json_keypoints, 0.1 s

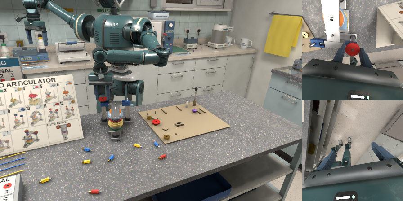R 375 -300 341, 0 0 -100, 0 -100 0, 110. L 496 218 149, -1 0 -100, 41 -91 -1, 42. Base. Camera 1299 813 600, -83 -35 -43, -40 92 3
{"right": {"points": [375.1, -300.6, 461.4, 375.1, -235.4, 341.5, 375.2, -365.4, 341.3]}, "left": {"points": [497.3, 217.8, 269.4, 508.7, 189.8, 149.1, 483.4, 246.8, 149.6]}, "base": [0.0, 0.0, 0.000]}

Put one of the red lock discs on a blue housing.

{"left": {"points": [497.2, 217.9, 264.4, 506.7, 194.4, 144.2, 485.4, 242.2, 144.6]}}
